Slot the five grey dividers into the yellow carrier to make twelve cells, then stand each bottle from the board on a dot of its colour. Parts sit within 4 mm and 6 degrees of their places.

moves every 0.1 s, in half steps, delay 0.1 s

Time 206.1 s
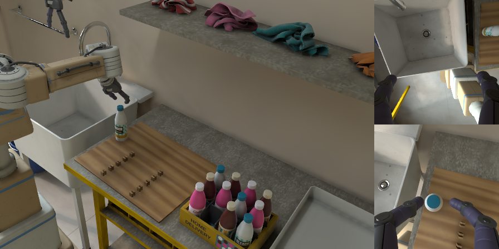C535 R443709581524586545589500454041t500471646i500529647e446626503 L373651625500600500571500430127t500575646i500426647e323576599

R499500497
hold
hold
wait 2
R501498494
R502498492
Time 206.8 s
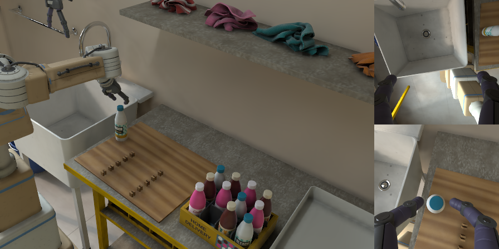C535 R443709581524586546589500454041t500471646i500529647e446627503 L373651625500600500571500430127t500575646i500426647e323576599

hold
hold
hold
R498518499
R497540501t500504500i500494499
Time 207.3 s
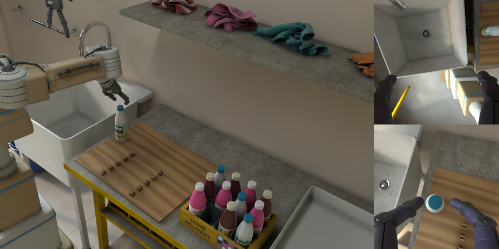C535 R443709581524586546589500454041t500471646i500529647e447627502 L373651625500600500571500430127t500575646i500426647e323576599

R497542501
R499530497t500504500i500495500
R498516495t500504500i500496500
Rt500504500i500496500
Rt500504500i500495500
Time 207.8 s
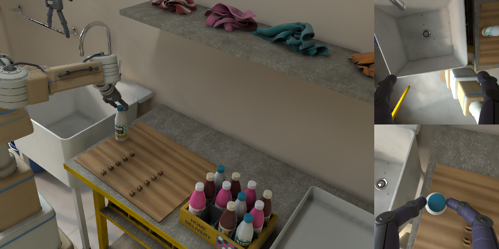C535 R443718581524586546589500454029t500477646i500522646e445633503 L373651625500600500571500430127t500575646i500426647e323576599

Rt500504500i500495500
Rt500500501i500499500
Rt500507497i500488495
Rt500516494i500476490
Rt500521490i500469485
R499496497
